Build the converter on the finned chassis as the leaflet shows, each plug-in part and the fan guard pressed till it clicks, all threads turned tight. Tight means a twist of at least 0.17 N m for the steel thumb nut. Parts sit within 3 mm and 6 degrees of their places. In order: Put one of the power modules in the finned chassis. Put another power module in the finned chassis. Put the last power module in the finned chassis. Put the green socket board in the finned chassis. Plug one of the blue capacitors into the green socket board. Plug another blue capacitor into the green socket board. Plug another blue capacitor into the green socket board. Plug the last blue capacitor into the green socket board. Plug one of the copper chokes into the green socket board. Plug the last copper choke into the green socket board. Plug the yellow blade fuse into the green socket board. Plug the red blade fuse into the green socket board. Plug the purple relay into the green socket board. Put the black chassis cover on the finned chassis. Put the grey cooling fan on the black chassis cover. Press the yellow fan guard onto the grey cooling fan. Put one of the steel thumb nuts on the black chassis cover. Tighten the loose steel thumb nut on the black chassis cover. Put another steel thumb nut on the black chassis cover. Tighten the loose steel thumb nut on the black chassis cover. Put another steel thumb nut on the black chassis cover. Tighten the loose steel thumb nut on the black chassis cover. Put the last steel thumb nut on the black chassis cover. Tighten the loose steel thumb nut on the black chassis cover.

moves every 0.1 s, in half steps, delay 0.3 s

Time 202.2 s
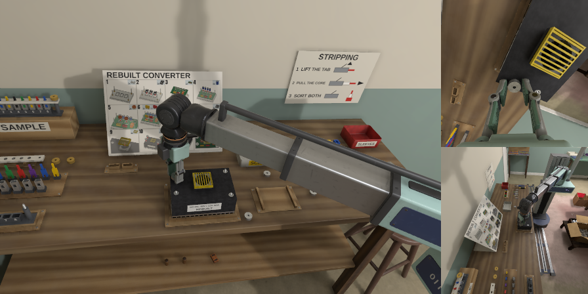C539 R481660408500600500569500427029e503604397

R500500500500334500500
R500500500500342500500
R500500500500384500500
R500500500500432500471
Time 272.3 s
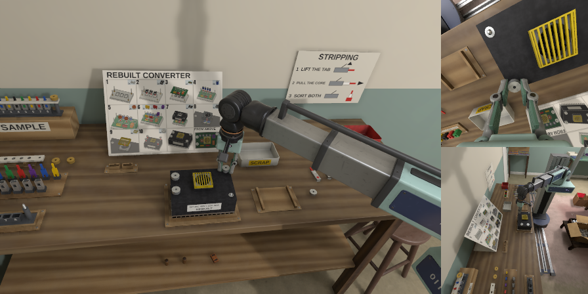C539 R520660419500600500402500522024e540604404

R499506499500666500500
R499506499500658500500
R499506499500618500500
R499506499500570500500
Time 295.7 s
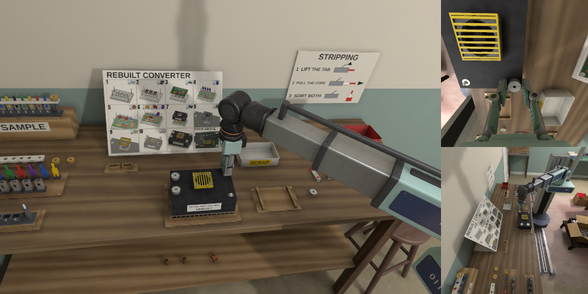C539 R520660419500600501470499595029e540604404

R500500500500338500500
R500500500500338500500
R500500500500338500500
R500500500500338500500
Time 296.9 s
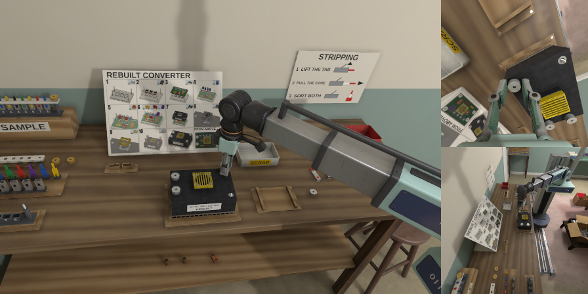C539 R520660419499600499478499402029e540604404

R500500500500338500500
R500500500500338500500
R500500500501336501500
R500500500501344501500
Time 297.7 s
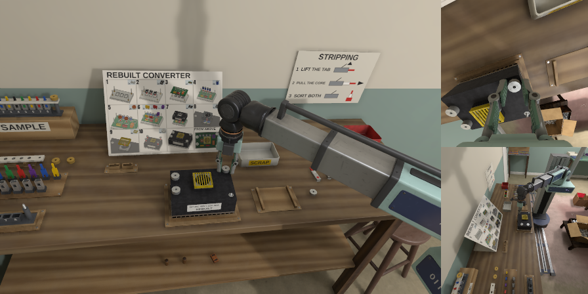C539 R520660419500600500600500494029e540604404

hold
hold
hold
R500500500500508500500
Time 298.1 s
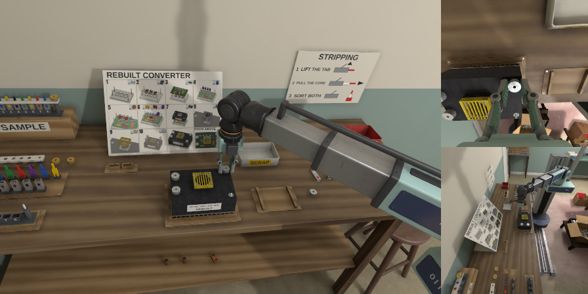C539 R520660419501600500599500513024e540604404

R500500500500548500500
R500500500500596500500
R500500500500636500500
R500500500500654500500
R500500500500662500500
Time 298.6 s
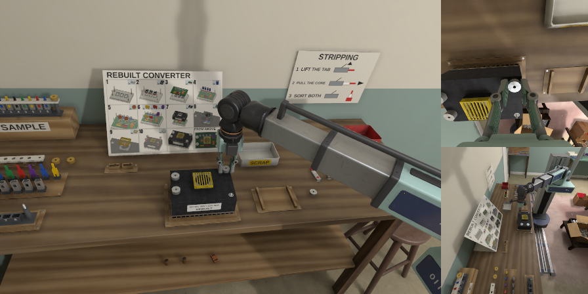C539 R520660419501600500600500508024e540604404

R500500500500664500500
R500500500500666500500
R500500500500664500500
R500500500500664500500
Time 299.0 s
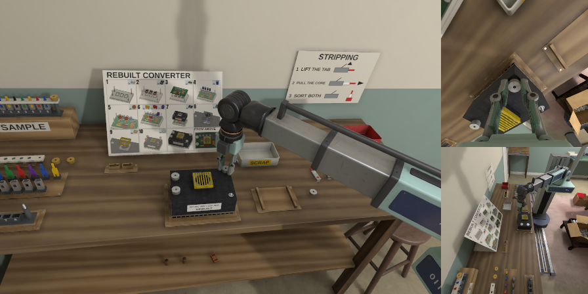C539 R520660419500600500584500446024e540604404

R500500500500664500500
R500500500500666500500
R500500500500666500500
R500500500500666500500
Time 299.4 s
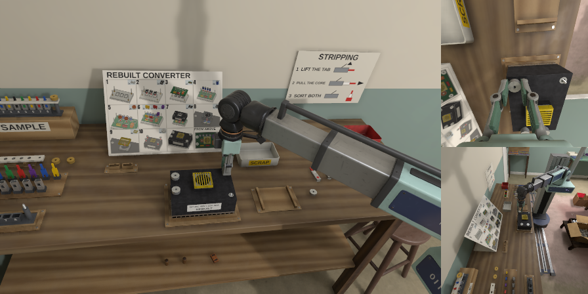C539 R520660419500600500501500400024e540604404

R499500499500666500500
R499500499500666500500
R499500499500666500500
R499500499500666500500
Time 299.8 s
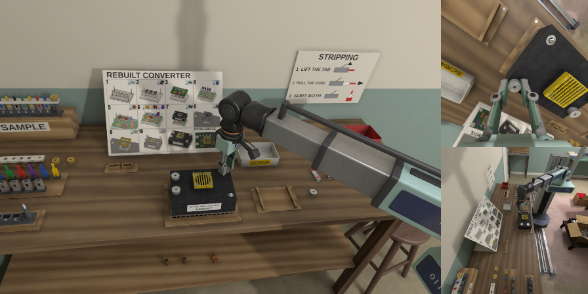C539 R520660419499600500431499428024e540604404

R500500500500668500500
R500500500501670501500
R500500500501668501500
R500500500501668501500
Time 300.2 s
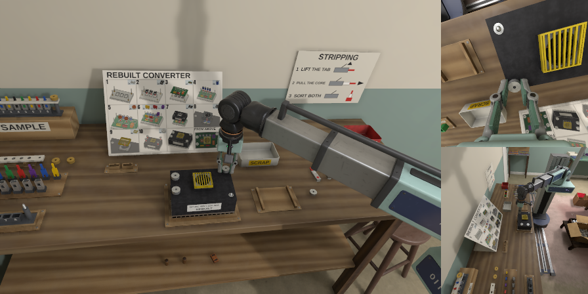C539 R520660419500600500402500518025e540604404

R500500500500660500500
R500500500500618500500
R501500499500572500500
hold
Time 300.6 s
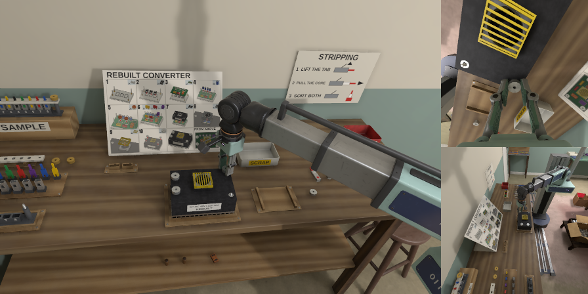C539 R520660419500600501452499588024e540604404

hold
hold
hold
R501500499500504500510
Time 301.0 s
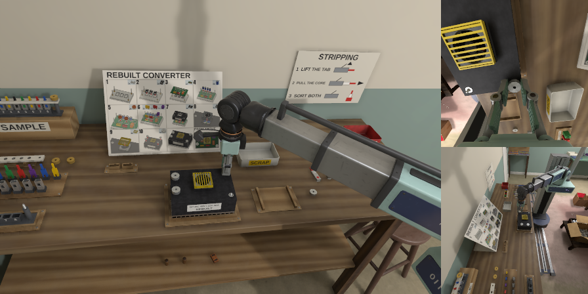C539 R520660419500600501500499600024e540604404

R501500499500502500506
hold
R500500500500502500500
R500496500
R504478502500498500500
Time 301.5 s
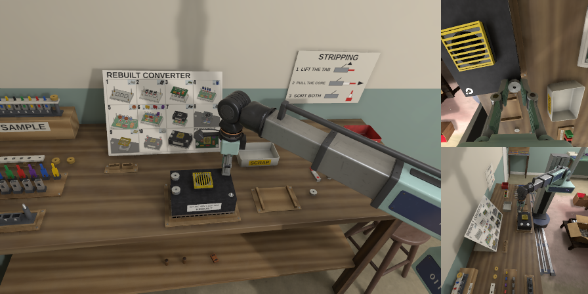C539 R520660419500600501502499600025e540604404

R511458500500490500500
R533452499500472500500
R555458500500452500500
R578482500500434500500
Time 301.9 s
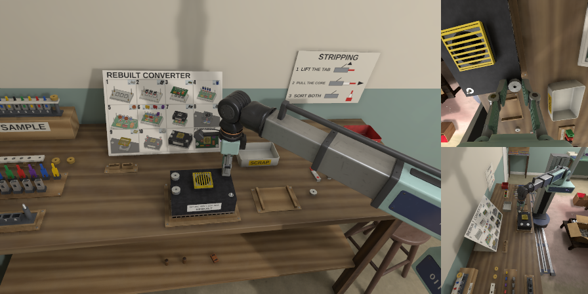C539 R520660419500600501502499600030e540604404

R592502501500422500500
R598518498500414500500
R600524498500412500503
R603528498500410500500
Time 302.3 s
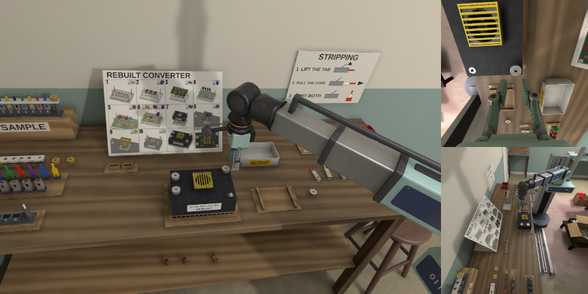C539 R527653419500600501482499598030e547598403

R603528498500410500504
R605528499500410500500
R605528499500412500500
R605528499501412499500
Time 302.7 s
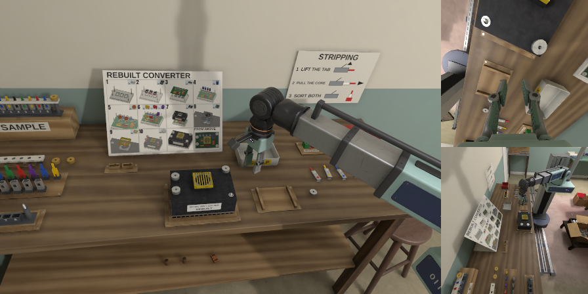C539 R540656419499600501445499583030e561601402

R606528498501412499500
R606528498501410499500
R609528498500410497503
R609528498500410500500
